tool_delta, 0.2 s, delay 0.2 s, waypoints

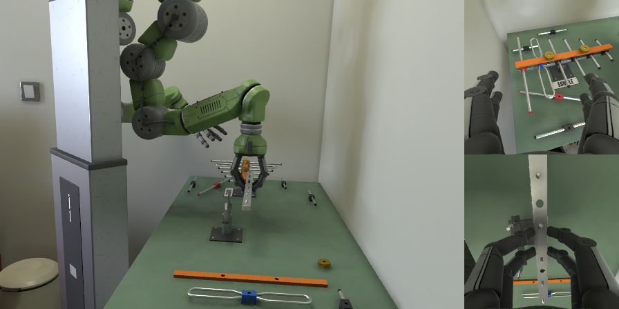R 60 303 1035, 1 100 0, 100 -1 -8, 14, tips 18 -16 146, 18 14 146, -18 14 146, -18 -15 146. L -58 252 1518, 75 62 -23, -31 3 -95, 126, tips 18 74 147, 18 -74 147, -18 -74 147, -18 74 147. Base. Camera 444, 1 20 98, 100 -4 0

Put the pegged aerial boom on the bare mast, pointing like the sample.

R460420485501500506487t500521490i500469483m500468483r500532483 L500500501 B500500500
